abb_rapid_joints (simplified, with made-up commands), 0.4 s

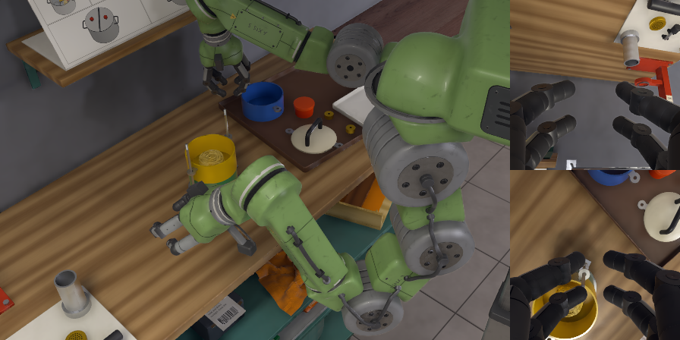R joints -15 30 61 23 105 148 -81, 625 -110 229, 6 -23 -97, -86 -50 6, 15, tips 18 -16 147, 18 15 146, -18 15 146, -18 -16 146. L joints 39 -15 32 140 151 146 16, 421 322 276, 75 1 -67, -2 100 0, 35, tips 18 26 147, 18 -26 146, -18 -26 146, -18 26 146. Torso joints 742. Base. Camera -103 784 997, 45 -59 -67, -83 -56 -6
T_ROB_R: MoveAbsJ [-15.5,30.3,60.8,22.5,104.5,148.1,-81.4], v10, fine, tool0;
T_ROB_R: g_MoveTo 15.4;
T_ROB_R: Set_thumb [18.1,-16.0,146.8];
T_ROB_R: Set_index [18.4,15.4,146.4];
T_ROB_R: Set_middle [-18.4,15.5,146.2];
T_ROB_R: Set_ring [-18.4,-15.9,146.2];
T_ROB_L: MoveAbsJ [38.7,-15.5,32.2,139.8,150.8,146.3,16.0], v10, fine, tool0;
T_ROB_L: g_MoveTo 35.5;
T_ROB_L: Set_thumb [18.4,25.8,146.6];
T_ROB_L: Set_index [18.4,-25.7,146.5];
T_ROB_L: Set_middle [-18.4,-25.7,146.5];
T_ROB_L: Set_ring [-18.4,25.7,146.5];
Set_torso [742.4];
Set_base [0.0,0.0,0.0];

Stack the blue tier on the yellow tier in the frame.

T_ROB_R: MoveAbsJ [-9.8,21.6,54.6,34.2,108.7,137.6,-73.4], v300, fine, tool0;
T_ROB_R: g_MoveTo 15.7;
T_ROB_R: Set_thumb [18.1,-15.9,146.4];
T_ROB_R: Set_index [18.4,15.8,146.4];
T_ROB_R: Set_middle [-18.4,15.9,146.3];
T_ROB_R: Set_ring [-18.4,-16.3,146.4];
T_ROB_L: MoveAbsJ [38.7,-15.4,32.2,139.8,150.8,146.2,16.1], v10, fine, tool0;
T_ROB_L: g_MoveTo 36.0;
T_ROB_L: Set_thumb [18.4,26.4,146.9];
T_ROB_L: Set_index [18.4,-25.8,147.0];
T_ROB_L: Set_middle [-18.4,-25.8,147.0];
T_ROB_L: Set_ring [-18.4,25.8,147.0];
Set_base [0.0,0.1,0.0];
